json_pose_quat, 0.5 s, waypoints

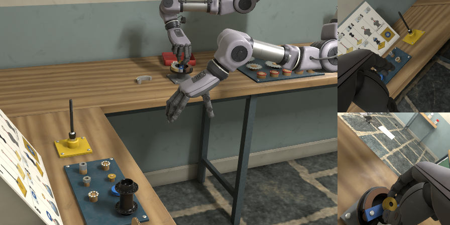R 498 -298 866, 2 1 -100, -45 89 0, 20, tips 16 29 124, 22 66 126, 5 63 125, -12 43 56, -28 40 51. L 593 425 960, 0 0 -100, -100 0 0, 96, tips 15 12 123, 26 -105 124, 5 -106 125, -16 -106 122, -40 -102 103. Base. Camera 836 1590 1524, -14 -89 -43, -99 13 5
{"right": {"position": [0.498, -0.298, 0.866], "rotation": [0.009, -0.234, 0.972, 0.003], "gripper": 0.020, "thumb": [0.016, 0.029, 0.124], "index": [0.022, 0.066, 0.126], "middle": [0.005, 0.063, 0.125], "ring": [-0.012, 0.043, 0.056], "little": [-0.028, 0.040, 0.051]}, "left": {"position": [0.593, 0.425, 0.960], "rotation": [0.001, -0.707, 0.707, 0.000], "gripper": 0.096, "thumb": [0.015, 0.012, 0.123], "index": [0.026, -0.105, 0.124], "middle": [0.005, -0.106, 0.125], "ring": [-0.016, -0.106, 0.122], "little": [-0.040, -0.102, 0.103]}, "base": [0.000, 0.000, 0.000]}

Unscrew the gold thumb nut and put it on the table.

{"right": {"position": [0.498, -0.298, 0.868], "rotation": [-0.001, -0.470, 0.883, -0.001], "gripper": 0.006, "thumb": [0.016, 0.044, 0.119], "index": [0.021, 0.055, 0.122], "middle": [0.005, 0.055, 0.122], "little": [-0.027, 0.040, 0.051]}, "left": {"position": [0.593, 0.424, 0.959], "rotation": [-0.001, -0.707, 0.707, 0.000]}}
